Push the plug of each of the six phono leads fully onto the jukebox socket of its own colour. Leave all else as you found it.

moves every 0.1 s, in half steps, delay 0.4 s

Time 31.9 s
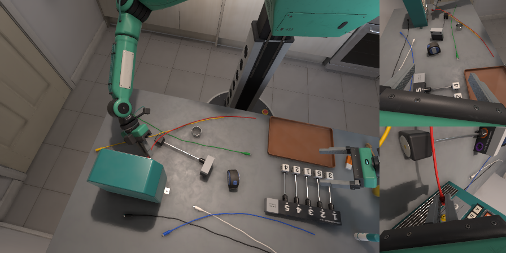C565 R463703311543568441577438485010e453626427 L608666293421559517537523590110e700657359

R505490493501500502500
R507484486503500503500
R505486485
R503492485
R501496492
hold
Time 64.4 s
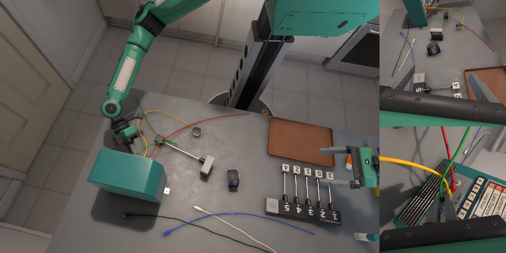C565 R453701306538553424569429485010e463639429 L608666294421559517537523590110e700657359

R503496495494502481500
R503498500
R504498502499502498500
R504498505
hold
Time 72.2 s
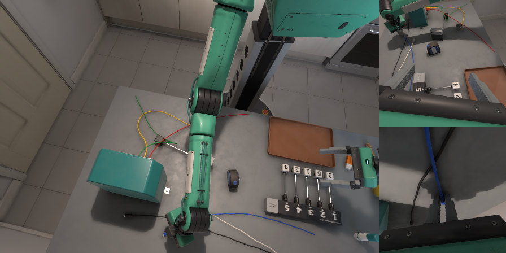C565 R482719243457588480542500409010e516654346 L608666293421559517537523590110e701657359

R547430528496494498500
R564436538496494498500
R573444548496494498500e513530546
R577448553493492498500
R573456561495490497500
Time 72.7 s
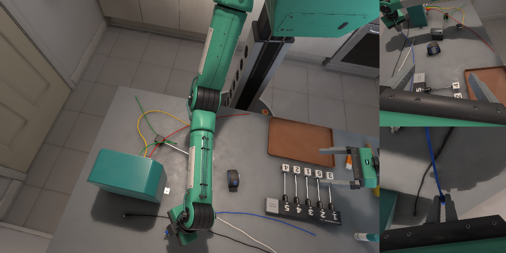C565 R486706246458588479543499410010e517659353 L608666293421559517537523590110e701657359

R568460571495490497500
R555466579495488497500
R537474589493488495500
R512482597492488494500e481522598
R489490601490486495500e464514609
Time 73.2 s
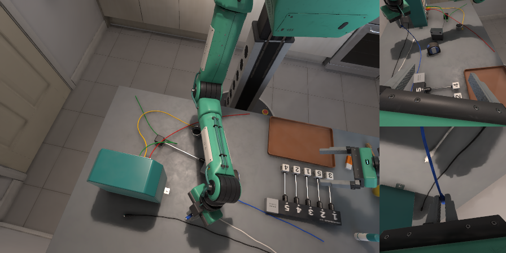C565 R507693260462588470550493414010e521668369 L608666293421559517537523590110e701657359

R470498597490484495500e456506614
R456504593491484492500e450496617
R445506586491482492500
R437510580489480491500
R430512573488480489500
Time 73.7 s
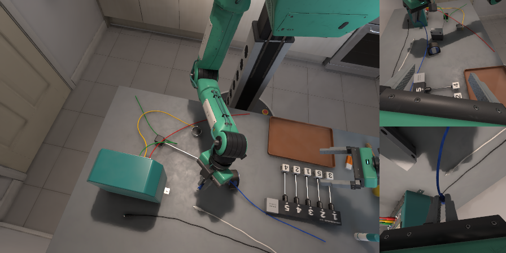C565 R512687285470586459561484422010e514673398 L608666293421559517537523590110e700657359

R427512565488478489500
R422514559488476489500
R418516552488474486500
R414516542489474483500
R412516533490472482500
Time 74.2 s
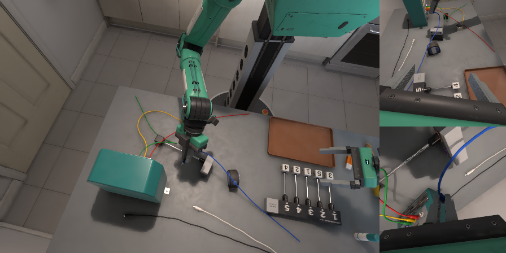C565 R495690307487583446572470437010e498665430 L608666293421559517537523590110e700657359

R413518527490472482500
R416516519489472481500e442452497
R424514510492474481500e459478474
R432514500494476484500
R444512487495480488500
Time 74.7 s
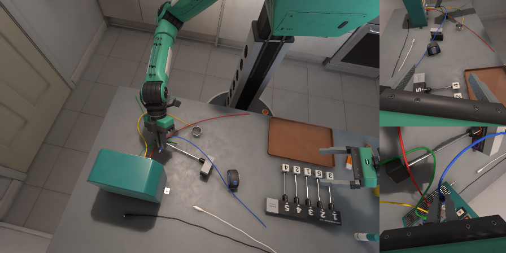C565 R472695319514578438580454461010e477645445 L608666293421559517537523590110e700657359

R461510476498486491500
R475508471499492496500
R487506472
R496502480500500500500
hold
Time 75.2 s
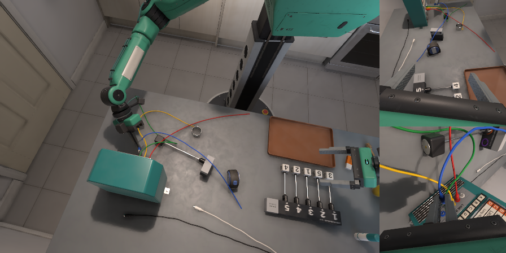C565 R452699318539570439578440481010e468643434 L608666293421559517537523590110e700657359

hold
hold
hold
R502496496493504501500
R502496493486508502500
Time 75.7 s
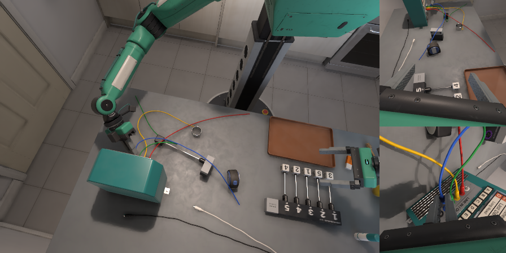C565 R449701313541569440578439483010e467644428 L608666293421559517537523590110e700657359

R502496493488506502500
R499496493
hold
R502498499
hold
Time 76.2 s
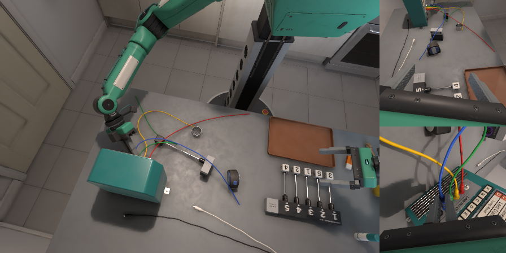C565 R449701312538565435577439484010e470647429 L608666293421559517537523590110e700657359

hold
hold
hold
R500498500
R499498496
R499496493503500500500
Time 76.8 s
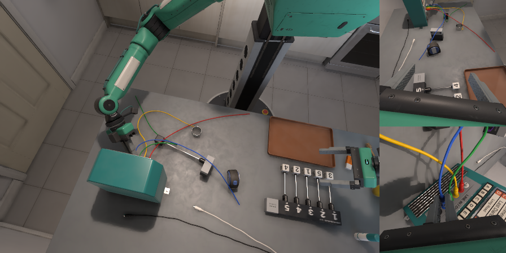C565 R449701310538565434578439484010e470647429 L608666293421559517537523590110e700657359

R499498493
R501498492500500500500
R499496490
hold
hold
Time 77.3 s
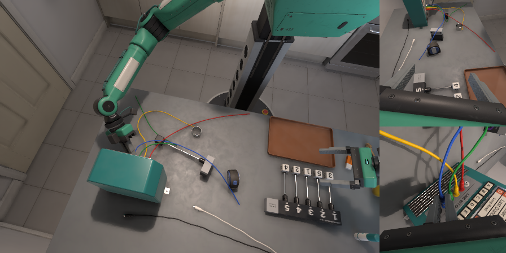C565 R448701309538566435578439484010e469647427 L608666293421559517537523590110e700657359

R500498497
hold
R500498497499500498500
R500498497497500487500
R500498494494502474500
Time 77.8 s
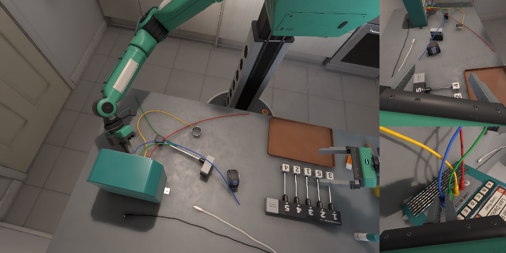C565 R448701308538566435577439484010e469647426 L608666293421559517537523590110e700657359

R502496493491502468500
R501496492492502470500
R502496490492500470500
R501496489491500468500
R501496489491502468500
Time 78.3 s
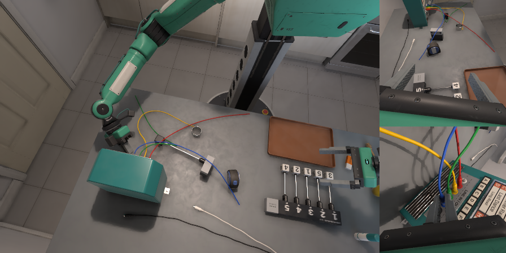C565 R448701307549556433566426487010e471650421 L608666293421559517537523590110e700657359

R501496489494502474500
R501496489499502498500
R500496487504502523500
R500496487507502536500
R499496490506502537500e486482533
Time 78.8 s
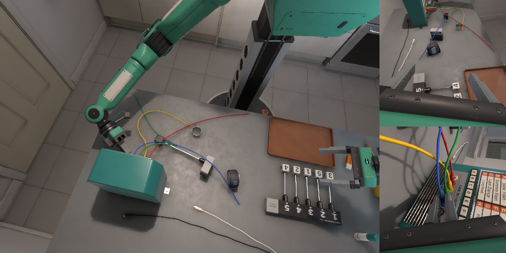C565 R448701307562535430542410492010e473653412 L608666294421559517537523590110e700657359

R501496492504502539500
R499496490505502533500
R499496490500500506500
R499496490492500478500
R501496489489502465500
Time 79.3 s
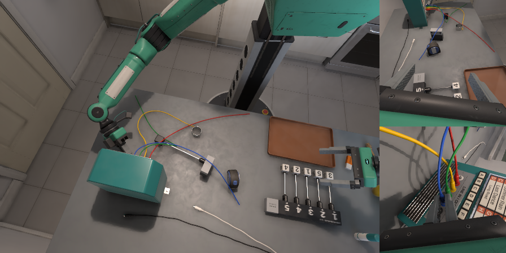C565 R448701306548557433567427486010e470649420 L608666294421559517537523590110e700657359

R501496489490504467500
R500496494493504480500
R502496499
R503496503
R504496505
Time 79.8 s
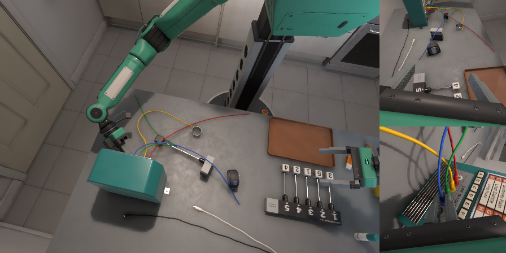C565 R447701306557545432554416489010e471651415 L608666293421559517537523590110e700657359

hold
hold
R504496505500498500512
hold
hold
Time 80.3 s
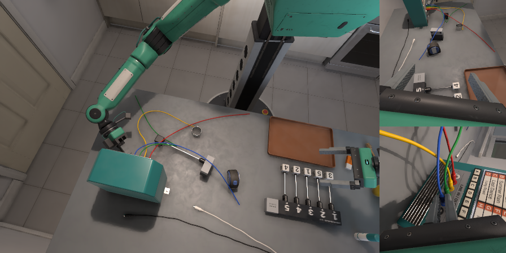C565 R448701306557543430551415489010e472652415 L608666293421559517537523590110e701657359

R501498502
R495492507
R486478520
R482460537500504503500
R486444549501510504500
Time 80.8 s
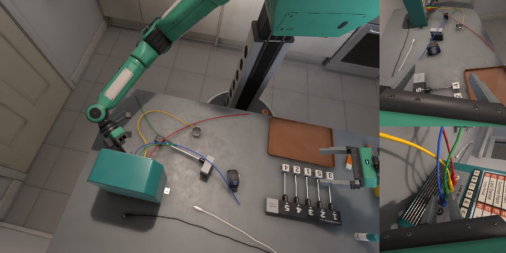C565 R448700306558543430551415490022e472652415 L608666293421559517537523590110e701657359

R503432550502514509500
R529422543503518510500
R554424533505522512500e518470601
R571432518506524513500
R582444504506524513500
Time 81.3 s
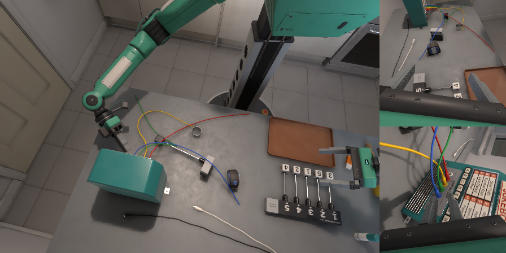C565 R445689316551546428554417485022e472648430 L608666293421559517537523590110e701657359

R589456493506526513500
R591466483509528513500e507492523
R590474476510528512500e523528493
R585484467510530512500e548566464
R578496459512532514500e570590437
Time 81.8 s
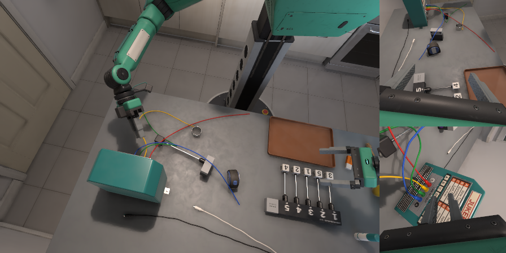C565 R464673319527556422558426467022e475639452 L608666293421559517537523590110e700657359

R570504453515532514500
R563510451516532513500
R556516449515532511500
R549520450515532511500
R545522451516532510500
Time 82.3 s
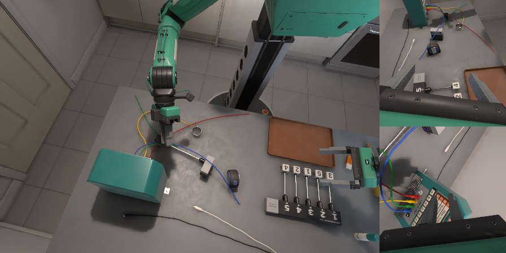C565 R487670309497566425554438443022e490657441 L608666293421559517537523590110e700657359

R542524451518532508500
R539526451519532507500
R536526453520532504500
R533526453520532504500
R532528454520530504500
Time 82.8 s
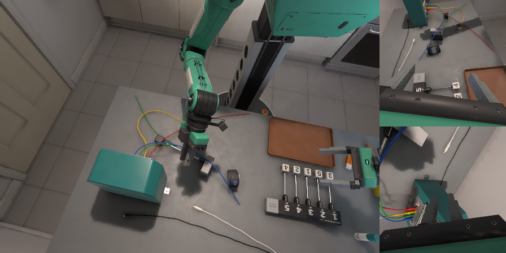C565 R500676294469575441537453420022e511673412 L608666293421559517537523590110e700657359

R530530456518530503500e550490405
R528530455518532500500e546484406
R528530455518532500500
R526530457520532499500
R525532458519530497500
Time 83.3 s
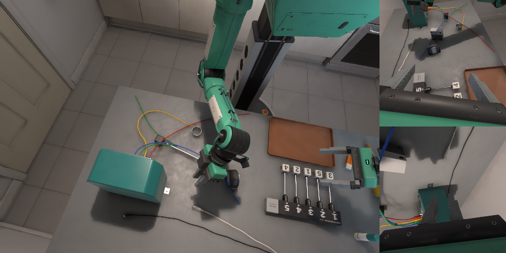C565 R509685281452582468512470405022e528674385 L608666293421559517537523590110e700657359

R523534456517530496500
R522534458516528494500
R517534464515526495500
R512534471512522495500
R506536479509516495500
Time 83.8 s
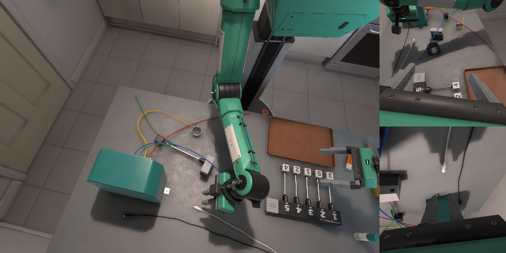C565 R516694268448586499481488403022e540666360 L608666293421559517537523590110e701657359

R498534488505510496500
R490532498
R490524503499502498500
R494510505
hold
